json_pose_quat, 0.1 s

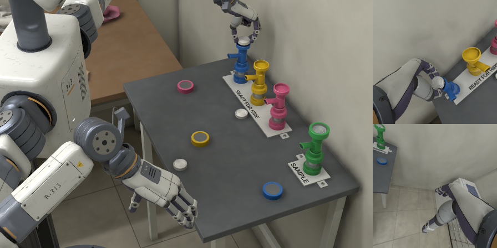R 400 -330 319, 0 0 -100, 100 0 0, 96, tips 15 -12 123, 21 106 124, 4 106 125, -13 107 122, -28 104 102. L 515 548 174, -1 -1 -100, -96 -29 1, 34, tips 15 -20 124, 24 -69 126, 6 -69 125, -10 -42 56, -22 -42 51. Base. Camera 561 -1046 1186, -11 74 -66, 99 14 -1
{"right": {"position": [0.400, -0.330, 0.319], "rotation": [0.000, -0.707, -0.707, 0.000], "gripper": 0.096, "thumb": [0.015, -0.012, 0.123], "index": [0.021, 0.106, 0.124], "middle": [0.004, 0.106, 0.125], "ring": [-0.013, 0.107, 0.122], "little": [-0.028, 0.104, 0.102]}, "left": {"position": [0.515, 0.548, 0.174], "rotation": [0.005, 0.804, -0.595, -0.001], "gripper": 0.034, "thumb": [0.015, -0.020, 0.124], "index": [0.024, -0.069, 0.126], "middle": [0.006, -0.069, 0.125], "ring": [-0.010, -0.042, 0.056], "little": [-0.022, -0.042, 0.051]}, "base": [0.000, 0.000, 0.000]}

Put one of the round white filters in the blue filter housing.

{"left": {"position": [0.515, 0.548, 0.169], "rotation": [0.004, 0.804, -0.594, -0.001], "gripper": 0.019, "thumb": [0.017, -0.033, 0.122], "index": [0.023, -0.062, 0.124], "middle": [0.006, -0.064, 0.124], "ring": [-0.010, -0.042, 0.057], "little": [-0.021, -0.042, 0.051]}}
